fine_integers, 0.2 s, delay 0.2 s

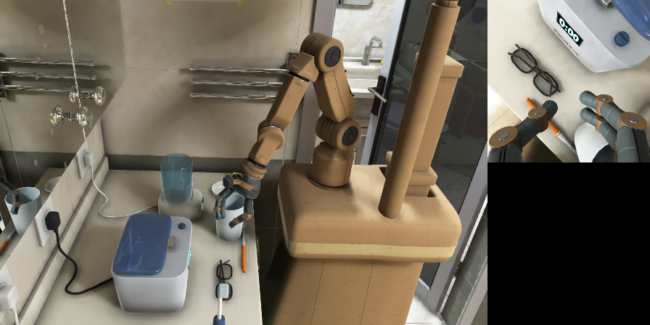R 338 165 985, 41 23 -88, 74 -64 18, 22, tips 0 -18 122, 10 17 123, -10 18 123. Camera 352 974 1608, -5 -86 -50, -100 3 5
33751,16541,98476,-27216,-13109,-7475,2155,0,-1839,12232,967,1736,12291,-967,1777,12301

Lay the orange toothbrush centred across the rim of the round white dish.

32435,15756,95938,-25903,-16875,-5196,2170,0,-1781,12232,967,1682,12289,-967,1786,12296
